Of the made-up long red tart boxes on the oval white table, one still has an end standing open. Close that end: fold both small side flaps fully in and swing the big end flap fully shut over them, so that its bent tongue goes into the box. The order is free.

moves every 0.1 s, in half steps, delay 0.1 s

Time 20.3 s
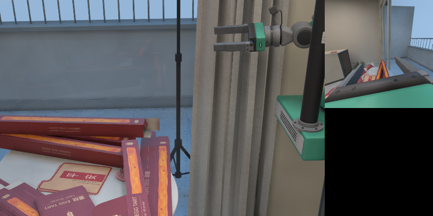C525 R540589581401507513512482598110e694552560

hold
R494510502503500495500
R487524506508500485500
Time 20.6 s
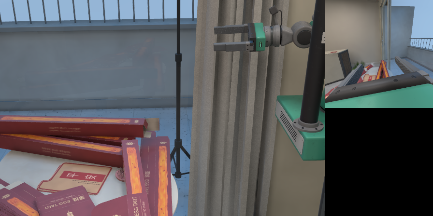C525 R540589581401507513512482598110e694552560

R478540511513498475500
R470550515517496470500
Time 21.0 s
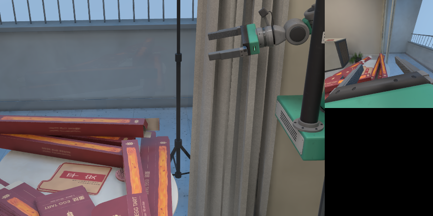C525 R535598583403522513506471596110e687547559

R466562519524492469500
R464562520522490471500
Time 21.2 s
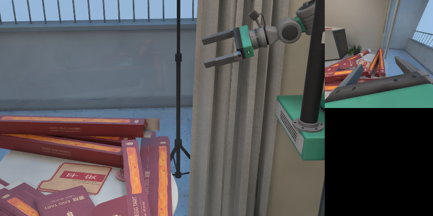C525 R532604585406532513501463593110e680543560

R463564521523488472500
R461566523525486474500
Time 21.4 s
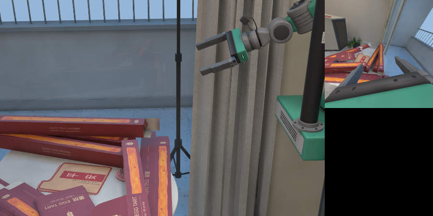C525 R528610587410541513493456590110e672539561

R461568523526484475500
R460568524527482477500
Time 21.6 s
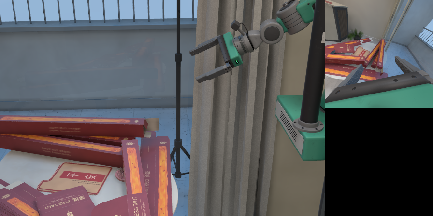C525 R524617589413548512484449585110e663537562

R457570524527482479500
R457570524528480484500
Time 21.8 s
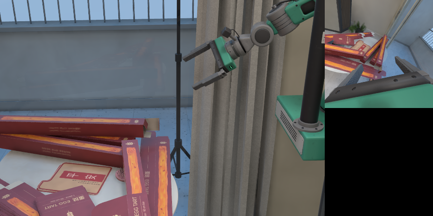C525 R520624592416554511474443578110e654536564

R456570525530480485500
R456570525531478487500
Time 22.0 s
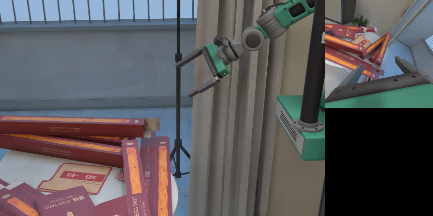C525 R515631594419557511466437570110e645536567

R453570525529478488500
R456570525529478491500
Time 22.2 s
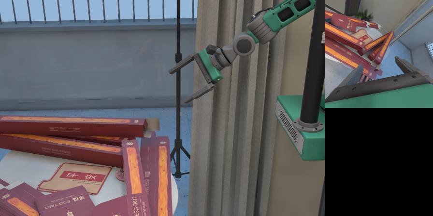C525 R511639597421560511457432560110e636538570

R456568525530478492500
R453568525530476492500
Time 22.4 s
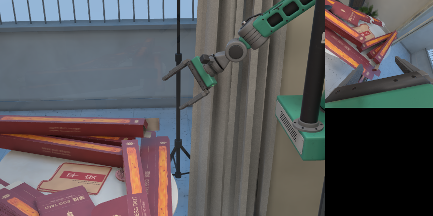C525 R506646599422561511451428549110e628541573

R453568525530476492500
R453566525530476495500
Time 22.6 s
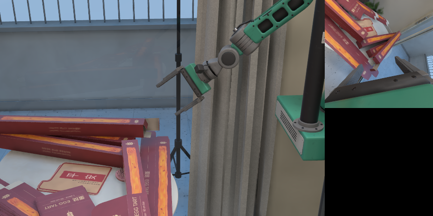C525 R501653602423563511444426537110e620544575

R460558521529478497500
R466550519524482498500
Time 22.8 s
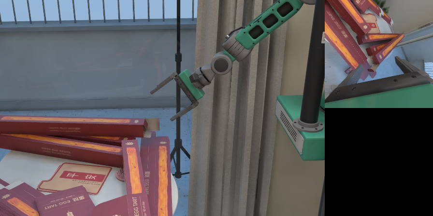C525 R496660604423563511440423524110e613549578

R475536514517486498500
R481524508513490500500
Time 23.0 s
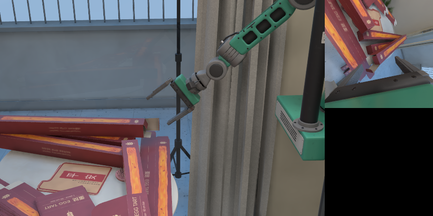C525 R493665606423563511438423514110e608553580

R488510505
hold
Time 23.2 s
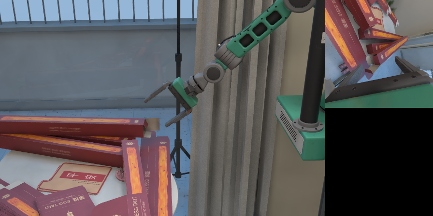C525 R492667607423563511438422509110e605555581

hold
hold
hold
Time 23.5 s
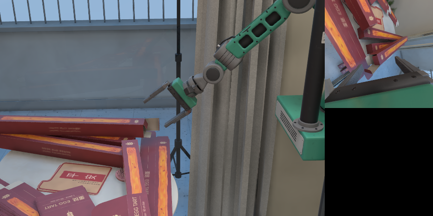C525 R491667607423563512438422509110e604556581

R485538510
R466574519
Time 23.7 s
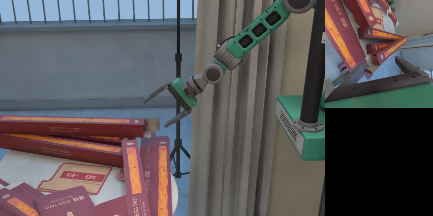C525 R491667607423563512438422509110e604556581

R452584518
R447556511
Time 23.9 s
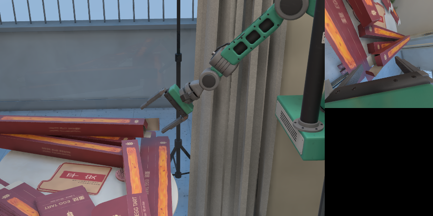C525 R487676609423563511438422509110e600561583

R450530506
R454512505
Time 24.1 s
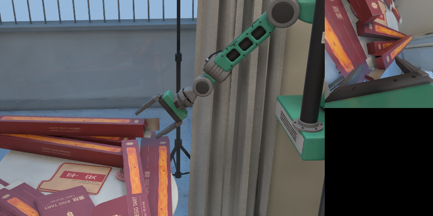C525 R482681610423563511438422509110e594568585

R470490502
R487468500
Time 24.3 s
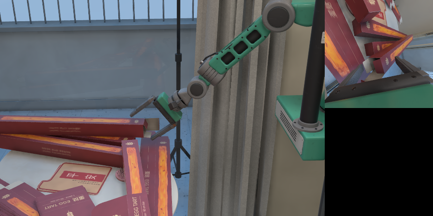C525 R477682610423563511438422509110e591571585

R490464501
R484474503
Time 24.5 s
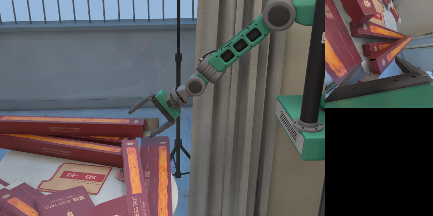C525 R476678610423563512438422509110e592570585

R479486503
R479492503
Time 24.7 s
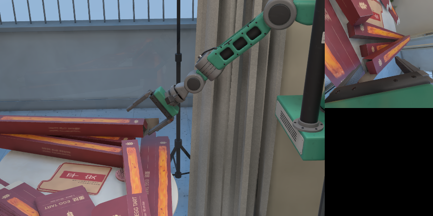C525 R475677610423563511438422509110e592569584

R486496502
R496498501
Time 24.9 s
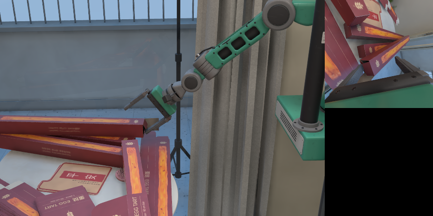C525 R473676610423563511438422509110e591570584

R516488500
R534478497
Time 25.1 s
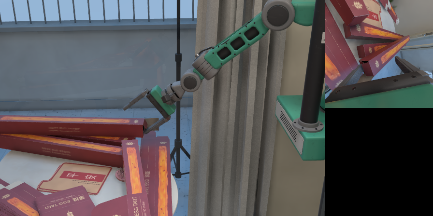C525 R472675611423563511438422509110e591570584

R529472497
R509474498
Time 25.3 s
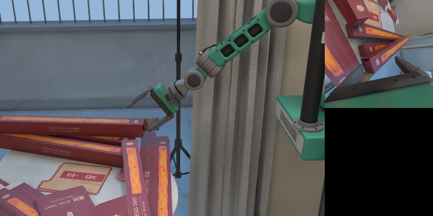C525 R476673610423563512438422509110e593567584

R487486500
R479496503
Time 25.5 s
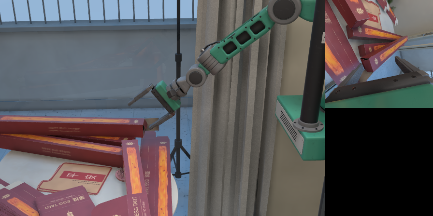C525 R476670610423563512438422509110e595565584

R479500503
R481500503
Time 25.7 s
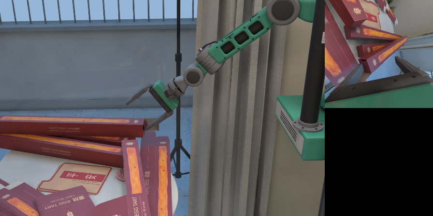C525 R474670610423563512438422509110e594565584

R489500502
R498498501500500500489
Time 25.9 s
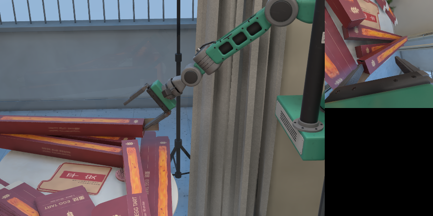C525 R472670611423563511438422509110e593566584

R521484500
R542470503500500500478
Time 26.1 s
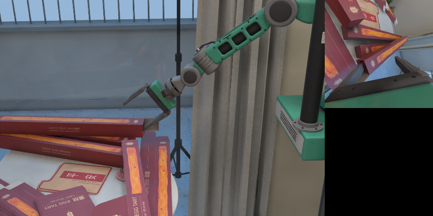C525 R472670611423563511438422509110e592567584

R547466518
R541478536500500500476
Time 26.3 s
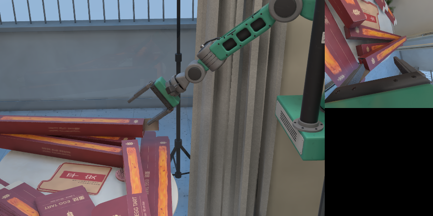C525 R477667611423563512438422509097e595563584

R531492552
R526508562500500500486
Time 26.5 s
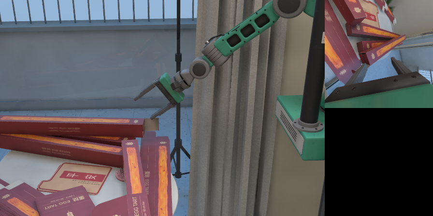C525 R480665614423563512438422509083e599560585

R520534551
R516554534
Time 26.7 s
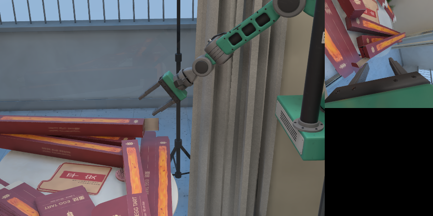C525 R484666622423563512438422509069e600560588

R509550513
R504534502
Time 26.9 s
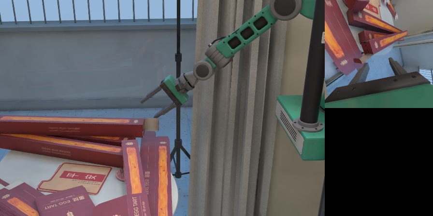C525 R485672624423563512438422509069e599563590

R500514497
hold
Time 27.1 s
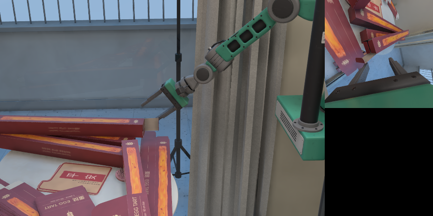C525 R485675624423563512438422509069e598566591

hold
hold
hold
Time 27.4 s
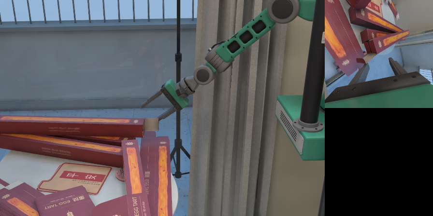C525 R485675624423563512438422509069e597566591

R501510486500500497500
R502518472500498497500
R503520463499498493500
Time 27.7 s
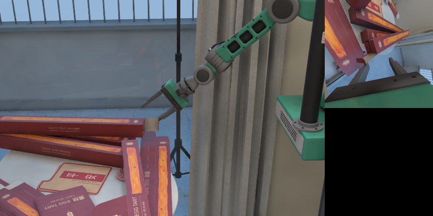C525 R485675623423563512438422509069e597566591

R500514460498498491500
R495510457498500489500
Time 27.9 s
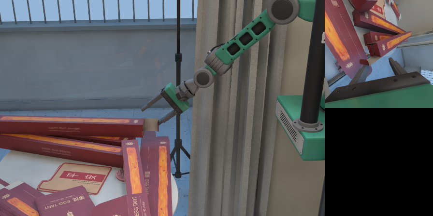C525 R485678619425565511436424509069e596566589

R487514451498500489500
R476512450499500490500
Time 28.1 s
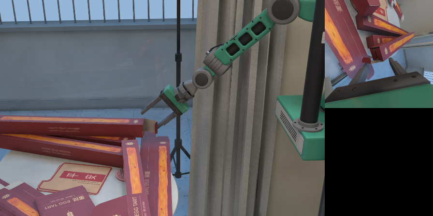C525 R485679615427568510433426509069e596566587

R468512454
R473510465
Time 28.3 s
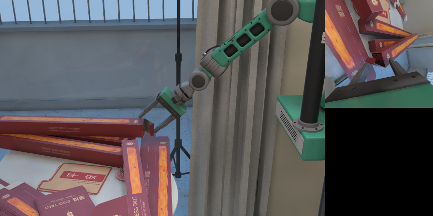C525 R484680612429570510431428510069e594566585

R480512480
R489510491
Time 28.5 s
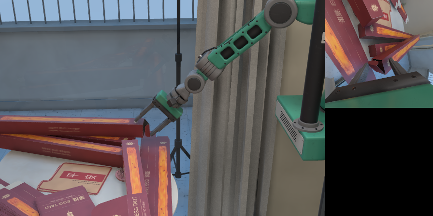C525 R480682606430571510430429510069e591568583

R496510498500500500495
R500508500
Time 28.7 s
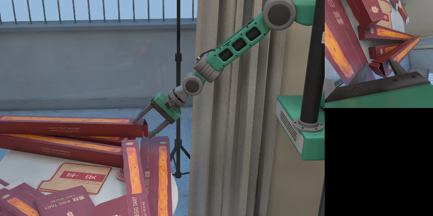C525 R478683605430571510430429510069e590569582

R500508500500500500489
R500506500
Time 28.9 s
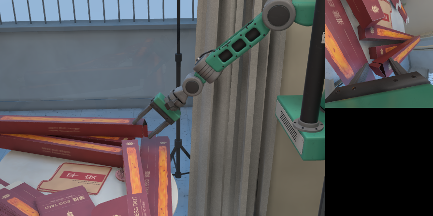C525 R478683605430571510430429510069e590570582

R503510500499500498490
R500510500
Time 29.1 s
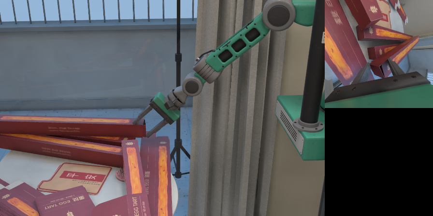C525 R478682605429570510431428509060e590570582

R500512500499500496494
R497510500
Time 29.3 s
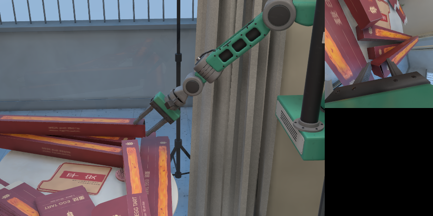C525 R477682605429569510431428510054e590570582

R497510500499500496492
R497508500
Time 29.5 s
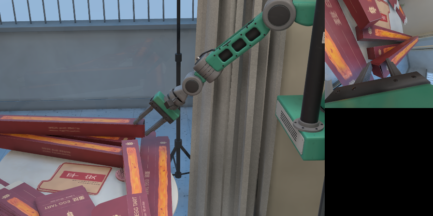C525 R477682605429569510431428510050e590569582

R497510500
hold
